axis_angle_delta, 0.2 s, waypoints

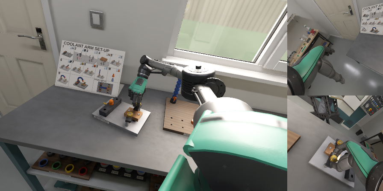R 446 -535 82, -1 -1 -100, -29 96 -1, 20, tips 15 29 124, 24 63 125, 6 63 125, -10 40 64, -21 39 58. L 556 -38 488, 0 0 -100, -100 0 0, 96, tips 15 12 123, 21 -106 124, 4 -106 125, -13 -107 122, -28 -104 102. Base. Head -53 26. Camera 137 -74 486, 45 -72 -53, -79 -60 15

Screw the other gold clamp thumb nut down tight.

right position: 0.0 -0.1 0.1; rotation: 0.00 -0.02 -1.00 29.0; gripper: 0.5; thumb: 0.2 1.7 -0.5; index: -0.2 -0.7 -0.2; middle: 0.0 -0.7 -0.3; ring: 0.0 0.0 -0.3; little: 0.1 0.0 -0.3
left position: -0.1 0.0 0.0; rotation: 0.23 -0.97 0.06 0.1
base: 0.0 0.0 0.0
